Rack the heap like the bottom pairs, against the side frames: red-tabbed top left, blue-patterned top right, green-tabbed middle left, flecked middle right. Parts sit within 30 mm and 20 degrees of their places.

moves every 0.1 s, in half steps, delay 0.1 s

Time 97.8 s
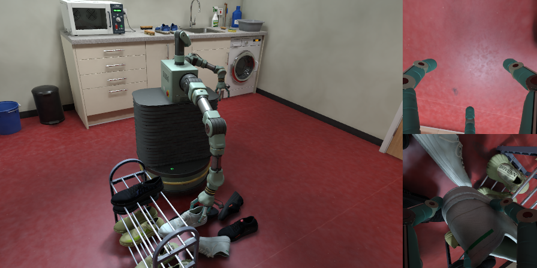C529 R508770499468592478424461448077t500445646i540522646m465519646e525649532 L560710806510599498470501405118t500567647i558466647m442467647e488628802

R407498436
R407498436
R412500440
R419502444
R437508456501498498500
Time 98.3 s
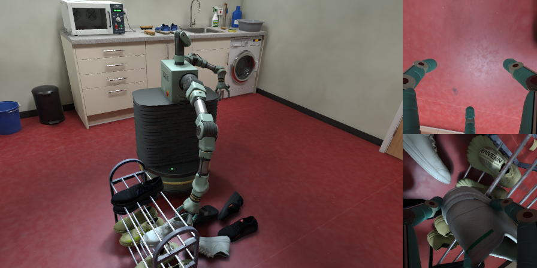C529 R491771488468592478424461449077t500445646i540522646m465519646e516653531 L560710806510599498470501405118t500567647i558466647m442467647e488628802

R456514469501498496500
R474512483
hold
Ri458475478m538482482
hold
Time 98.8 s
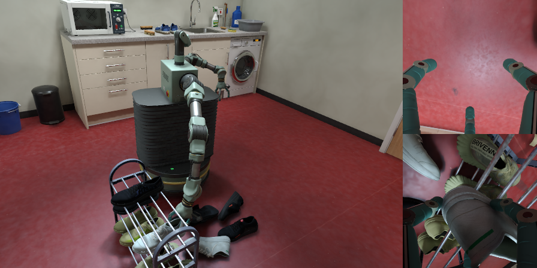C529 R484774483470593479423463448077t500445646i540522646m465519646e505659531 L560710806510599498470501405118t500567647i558466647m442467647e488628802

hold
R498496499501500498500t500526497i467481486m529485489
Rt500509500i488493498m511495498
R498496499t500499500i501500500m499500500
Rt500498500i502501500m499501500
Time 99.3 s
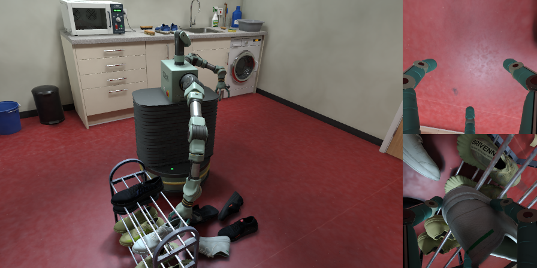C529 R484774483470593479423463448079t500444646i541522646m464520647e504659531 L560710806510599498470501405118t500567647i558466647m442467647e488628802

Rt500497500i501501500m498501500
Rt500496500i501502500m498502500
Rt500496500i505505500m489507500
Rt500498501i505505500m488508500
Rt500502501m491506500
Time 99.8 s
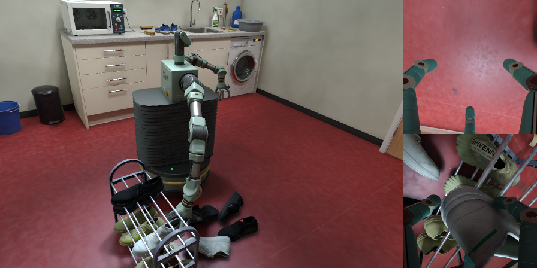C529 R484774483470593478423463448094t500439646i546526647m456524647e505659531 L560710806510599498470501405118t500567647i558466647m442467647e488628802

Rt500506500i501501500m498502500
R498496499500500500500t500506500i499500500
R494494498498500506500
R495488496494500511500t500504500m501499500
R516474509
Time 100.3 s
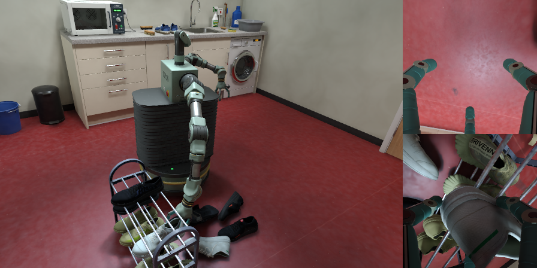C529 R483774482467591477424460448096t500443647i548528647m452528647e506659532 L560710806510599498470501405118t500567647i558466647m442467647e488628802

R543460529496500505500t500504500
R565452545t500503500
R575452554t500500499
R579454555t500499500
R580458558
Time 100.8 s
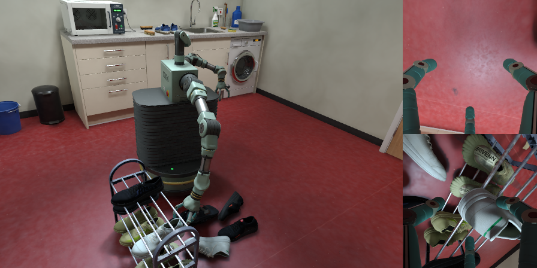C529 R494766489465590475426457449094t500446646i548528647m452528647e519650531 L560710806510599498470501405118t500567647i558466647m442467647e488628802

R579468562
R576478571t500495500i504502500m496502500
R573496585499500497500t500487500i511506500m489506500
R571514597497498497500t500480500i518510500m482510500
R566532606497498495500t500482501i518511500m482511500
